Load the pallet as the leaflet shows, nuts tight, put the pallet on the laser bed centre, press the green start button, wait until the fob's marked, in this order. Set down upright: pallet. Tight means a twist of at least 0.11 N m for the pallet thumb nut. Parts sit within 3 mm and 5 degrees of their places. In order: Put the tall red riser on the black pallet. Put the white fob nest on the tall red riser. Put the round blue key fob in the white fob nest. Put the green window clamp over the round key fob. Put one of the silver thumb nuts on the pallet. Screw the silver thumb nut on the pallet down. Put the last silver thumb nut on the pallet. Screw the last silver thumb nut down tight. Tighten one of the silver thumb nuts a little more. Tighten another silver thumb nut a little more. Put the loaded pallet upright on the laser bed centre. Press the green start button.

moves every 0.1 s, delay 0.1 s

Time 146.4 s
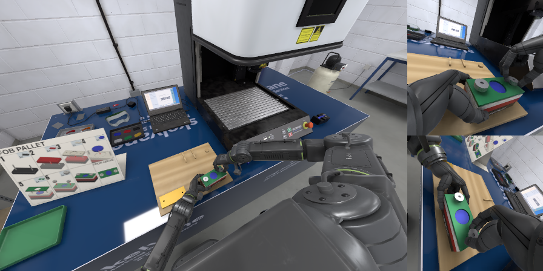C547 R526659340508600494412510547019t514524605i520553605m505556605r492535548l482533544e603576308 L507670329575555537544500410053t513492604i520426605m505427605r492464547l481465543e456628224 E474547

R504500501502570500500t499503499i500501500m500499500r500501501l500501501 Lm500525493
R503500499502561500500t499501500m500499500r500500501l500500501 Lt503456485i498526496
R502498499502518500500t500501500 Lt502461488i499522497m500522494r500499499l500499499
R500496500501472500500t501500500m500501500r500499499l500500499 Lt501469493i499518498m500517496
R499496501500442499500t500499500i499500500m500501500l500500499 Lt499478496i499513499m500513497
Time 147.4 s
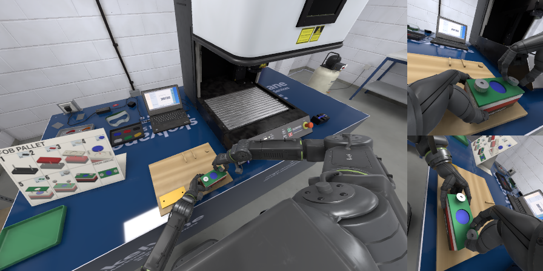C547 R526658340510599498403510523027t513520605i520559605m505561605r492535548l482534543e603577308 L507670329575555537544500410054t513493604i520426605m505427605r492463547l482465543e456628224 E474547

R501499496499434502500t500498500i500501500r500500502l500500501 Lt502462490i499522498m500521495
R501499497499431502500t499499500r500499505l500499503 Lt503454484i498527496m500526493
R501500499499429501500t499502500i500499500r500499507l501499507
R501501499500428501500t500510498i500495499m500497499l501499505e461509525 Lr499499499
R500501499500450500500t500505500i500496500m500496500l501500504e469496524 Lt502459487i499523497m500523494l500499499
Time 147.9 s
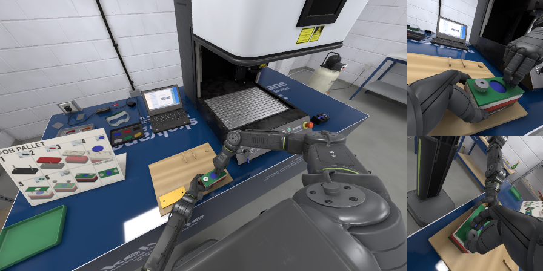C547 R527659340506600507431509428027t513519605i520559605m505560605r492534553l482533548e593581315 L507670329575555537544500410052t513491605i519427606m506428605r492464548l482466543e456628224 E474547

R499499499500496500500t500511498i499495499m500495499l500500501 Lt501466491i499519498m500519496
R497498499500539500500t501526491i499490497m500489496r500500498l500500498e518486494 Lt500475495i500515499m500515497
R497497498499564500500t503538480i498483493m499484492 Lt499483497i500510499m500511498
R496496498500570501500t503532485i499488495m499487494 Lt499487499i500508500m500509499
R495496499500568501500t501525490i498491497m499489496r500500498l501500498 Lt499490499i500507500m500507499
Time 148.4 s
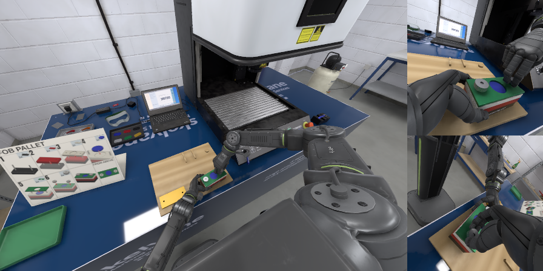C547 R527659340509600505417510445016t514525604i520551604m505555604r492534553l482533548e592578317 L507670328575555537544500410053t513492604i520426605m505427605r491464547l481465543e456628224 E474547

R494495500501564502500t500520493i498494499m500491497r500500498 Lt499489499i500508500m501508499
R496495502500561502500t499517494i499495499m501492498r500500498l501500498 Lt500481498i499512500m501511498l501500501
R497496504500559502500t498513496i500497499m501495498r500500498l500500498e514505483 Lt501469493i499518498m500518496r500501501l501501501
R500497503500560501500t497509498i500498500m501496499r500500498e512518478 Lt503456485i498526496m500525493
R503498502501564501500t497506498i499500500m500497499r500500498l500500498 Lt503455484i498527496m500526493
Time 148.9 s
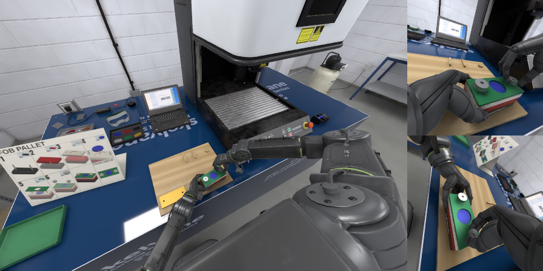C547 R526659341509599495408510537017t515524604i520552604m505556605r492534550l483533545e602575310 L507670329575555537544500410052t513492604i520426605m505427605r491464548l482465543e456628224 E474547

R504499500502568500500t498504499i499501500m500499499r499501499l500501499 Lt503456485m500525493r500499499
R503501498502571500500t499502499m500498499l500501500 Lt502460488i499523497m499522494l500499499
R503501497502559500500r500501501l500501501 Lt501467492i499519498m500519496
R502501497502536500500t500505499i499495499m500494498 Lt500476495i499514499m500514497
Rt501511497i499491498m500491497 Lt499483498i500510500m501511499
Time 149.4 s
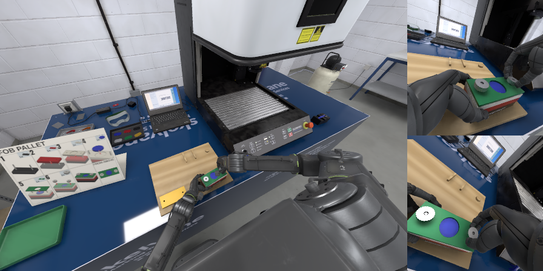C547 R527659341501600491478509597021t513524604i520556605m505558605r492535550l482534545e602588302 L507670329576555536544500410052t513492605i520427605m505428605r491464547l482465543e456628224 E474547

Rt502519493i498487496m499487495r500501499 Lt499487499i500508500m500509499
Rt502521493i498487496m499487495l500500499 Lt499490499i500506500m500507499
Rt502519494i498488496m499489496r499501498 Lt499488499i499508500m500508499
R501499498499488499500t501509497i499494498m500495498r500500499 Lt500479497i499512500m500512498r500501501l500501501
R500497500499467499500t500499500i500500501m501500500r500499501l500500501 Lt501465492i499519498m500519496
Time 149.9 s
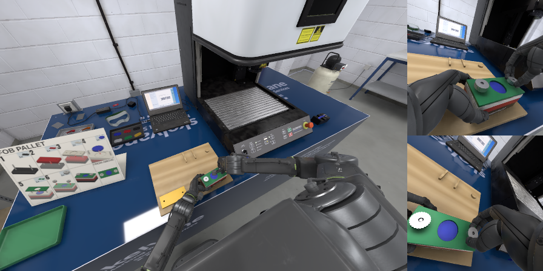C547 R527659340501600492485508598018t513525604i520555605m505556605r492536548l482534544e600590301 L507670329576555536544500410054t513493604i520426605m505427605r491464547l482465543e456628224 E474547

R499496501499448500500i500501500m501501500 Lt503454484i498526496m500525493
R499496501500439500500t499498500i500502500m500502500 Lt503454484
R498496500500438501500m500503500 Lr500499499
R497497499500440501500t499498500i500503500m500503500 Lt502460488i499523497m500522494l501499499
R497498498500441501500t499501500i500500499m500499500e492483518 Lt501468492i499518498m500518496
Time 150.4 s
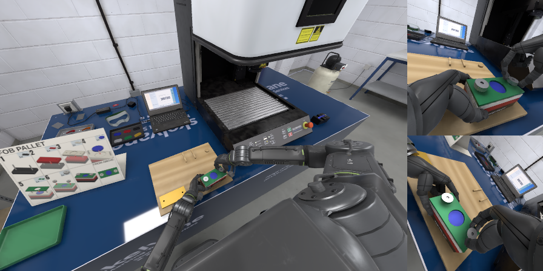C547 R527658341509599494419510558024t514522604i521557605m505559605r492535550l482534545e604580305 L507670329575555537544500410052t513491604i519427605m505428605r491464548l481466544e456628225 E474547

R499500498501442502500i500499500 Lt500476496i500514499m500514497r500500499l500499499
R499501498500451502500t499500500i499497500r500499506l501499505 Lt499485498i500509500m500510498
R498499499500486502500t499505499i499499500 Lt499489499i500507500m500508499
R497498500500523501500t501520494i498492498m500493497r500500503l500499502 Lt499492499i500505500m500506499
R499497501500548501500t503535485i498485495m499485494r500500498l500500498e511505486 Lt499488499i499508500m501508499r500500501l501501501
